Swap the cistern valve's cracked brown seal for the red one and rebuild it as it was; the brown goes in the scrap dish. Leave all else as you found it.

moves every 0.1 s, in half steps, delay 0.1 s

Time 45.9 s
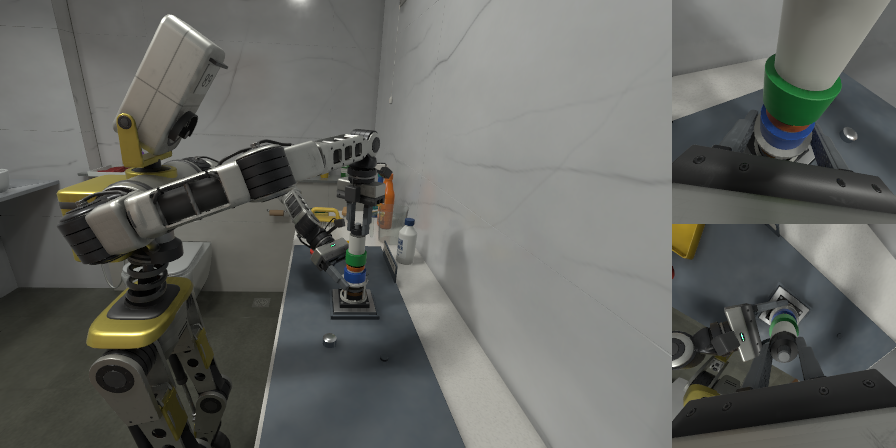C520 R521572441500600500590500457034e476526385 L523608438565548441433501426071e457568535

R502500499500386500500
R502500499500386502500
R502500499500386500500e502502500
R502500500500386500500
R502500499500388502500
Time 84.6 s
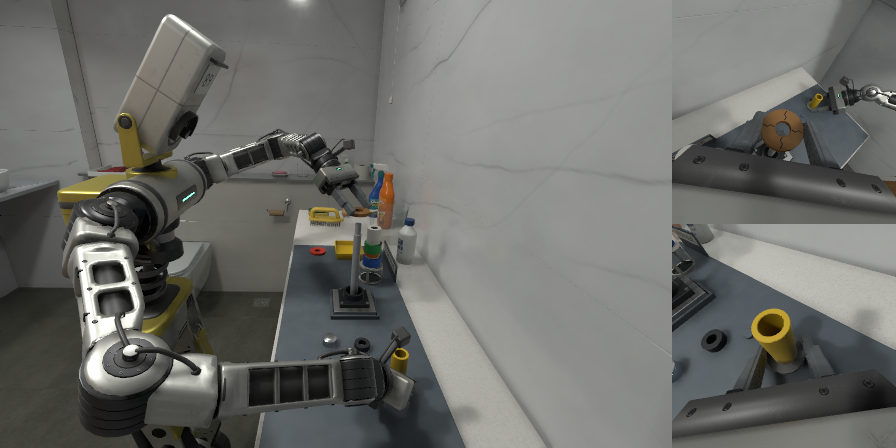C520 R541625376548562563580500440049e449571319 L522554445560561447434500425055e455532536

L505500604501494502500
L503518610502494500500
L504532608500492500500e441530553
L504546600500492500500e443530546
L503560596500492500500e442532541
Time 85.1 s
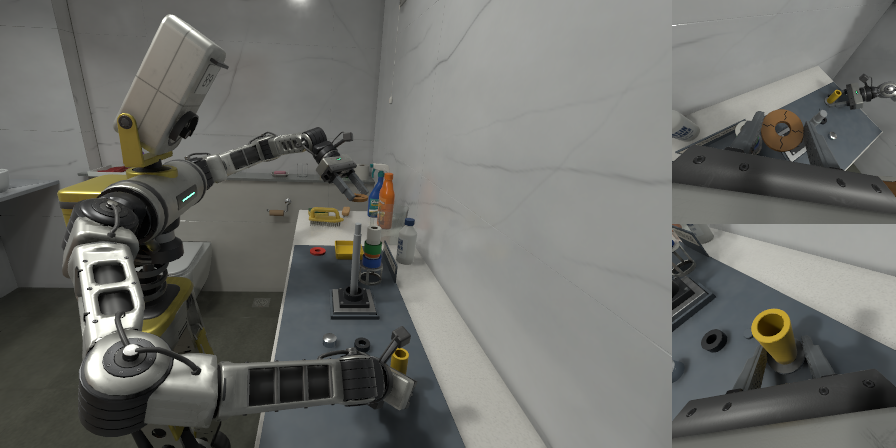C520 R541625376548562563580500440049e449572319 L523558470562561451438500421055e440540551

L504566592500492500500
L504570590500492502500
L505570588500492500500
L503572587500492500500
L503572587502492500500
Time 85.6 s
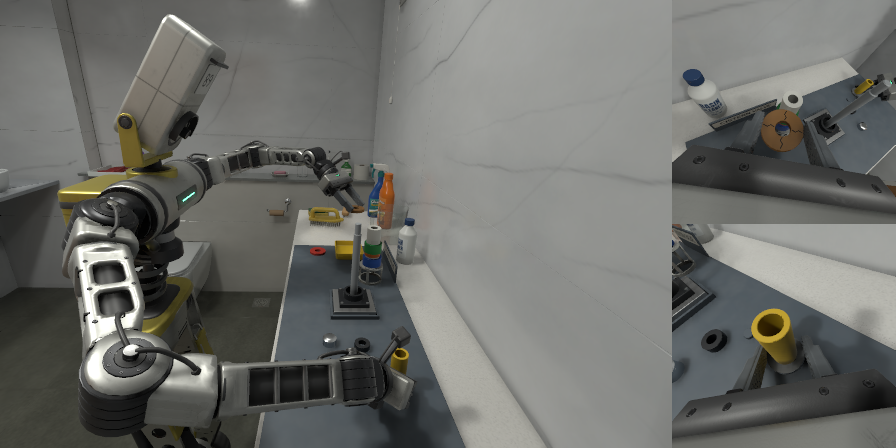C520 R541625376548562563580500440049e449571319 L524576495566561455444500417055e426548558

L503570587500492500500
L503570587500492500500
L503572585500492500500
L503582569500494500500
L502590548500496500500
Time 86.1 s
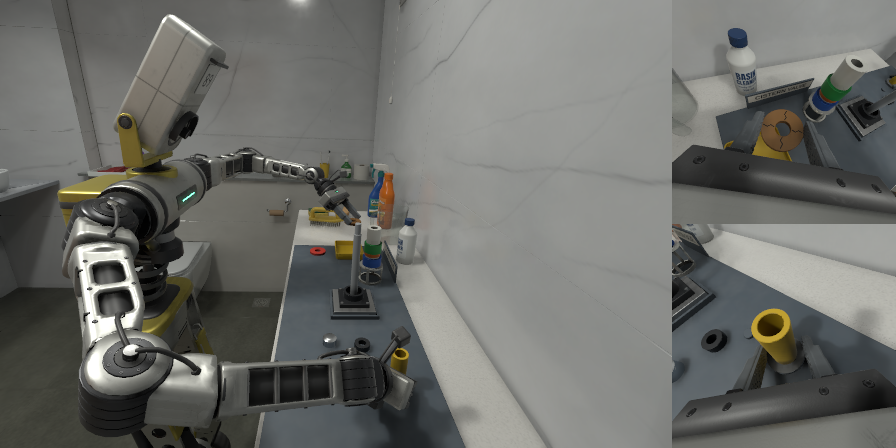C520 R541625376548562563580500440049e449571319 L524596518569561460450500413055e418554561

L502584525
L500566508
L500536500
L500512498
hold
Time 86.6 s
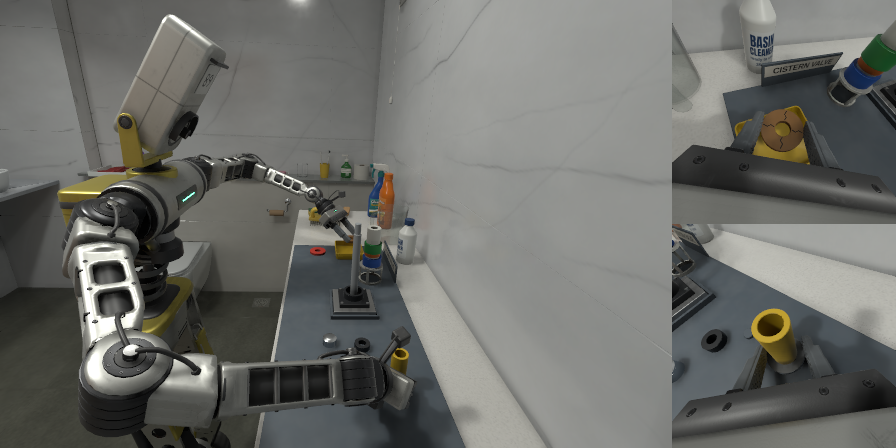C520 R541625376548562563580500440049e449571319 L524612523569561461451500413055e419557560

hold
hold
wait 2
L500520498502498500500e513498497
L501538496501498502500
L501546496
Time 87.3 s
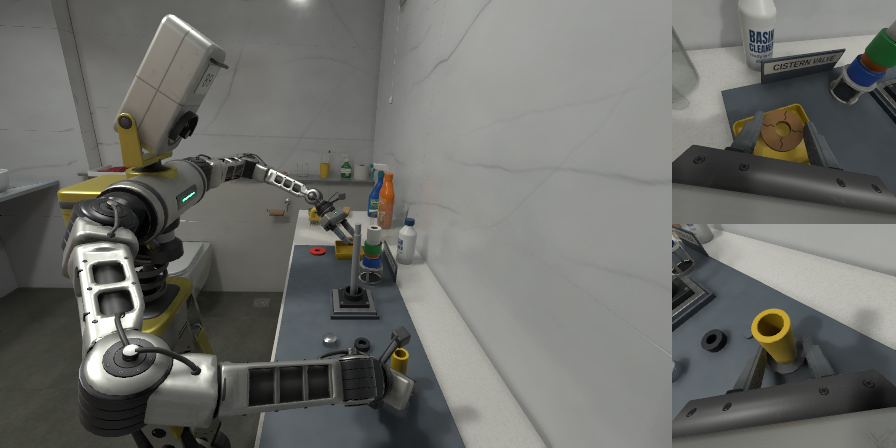C520 R541625376548562563580500440049e449571319 L524616522569562462451500413055e421557560

L500544500
L500536500
L500524500
L500512500
L500504500
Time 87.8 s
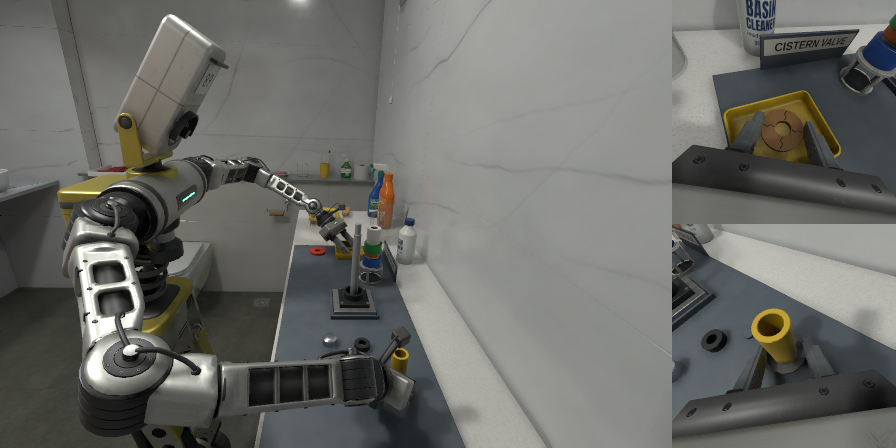C520 R541625376548562563580500440049e449571319 L524624522569562462452500412055e423560559

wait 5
L500498500500500500500
hold
hold
L500498500
L502502500500500500510
L502502500500500500509
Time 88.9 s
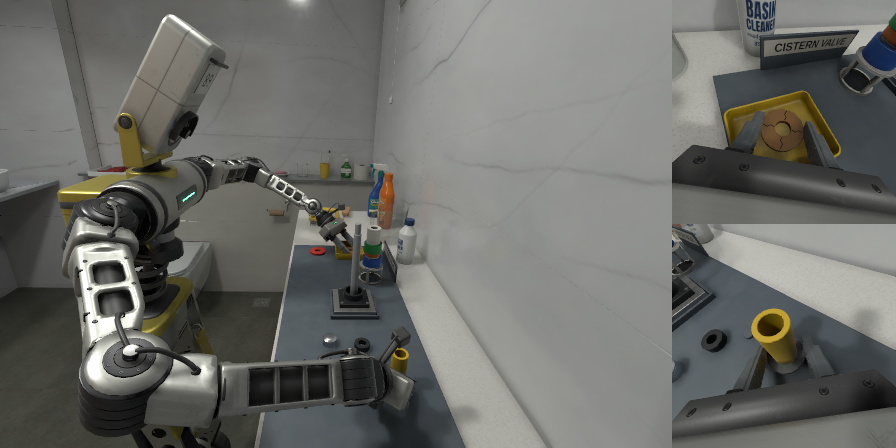C520 R541625376548562563580500440049e449571319 L524624522569562462452500412059e423560559

hold
hold
hold
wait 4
L498486501
L493462502
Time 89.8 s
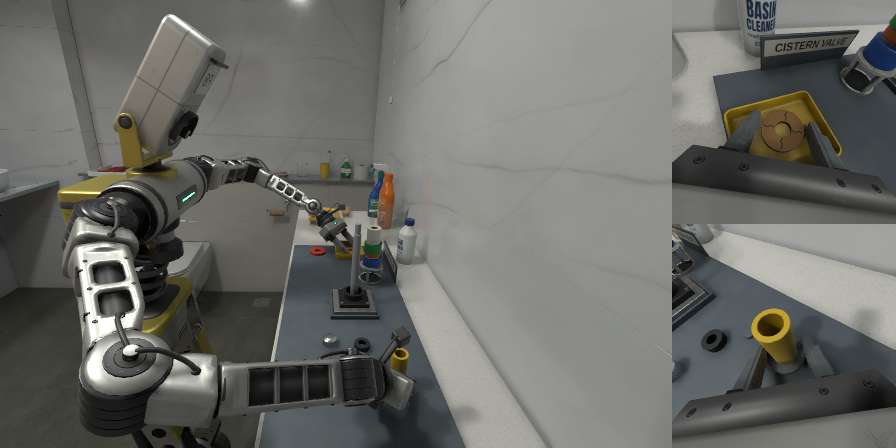C520 R541625376548562563580500440049e449571319 L524623522569562462452500413064e422559559

L486436507500502502500
L475420510500506502516
L454440519500516500500
L432478524502528500500
L423504528500534500500
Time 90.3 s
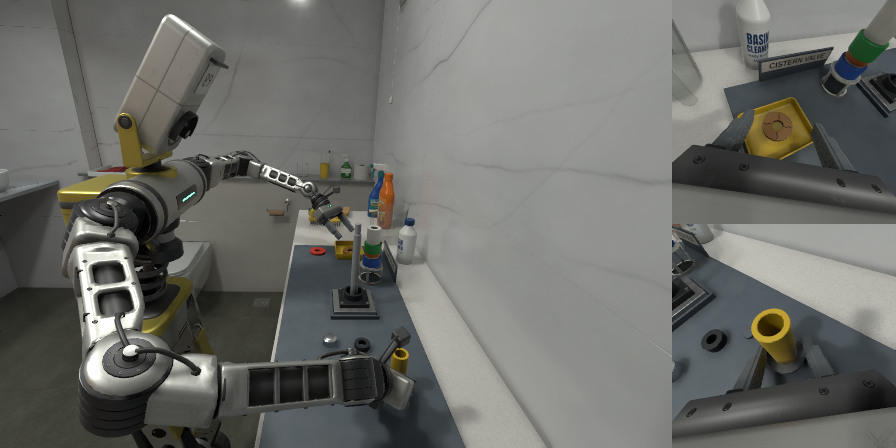C520 R541625376548562563580500440049e449571319 L514609526564562455442501418080e410555562

L420512530498536500500
L418512531500536500500
L419510529500538500500
L426514523500536500500
L439518514500536500500
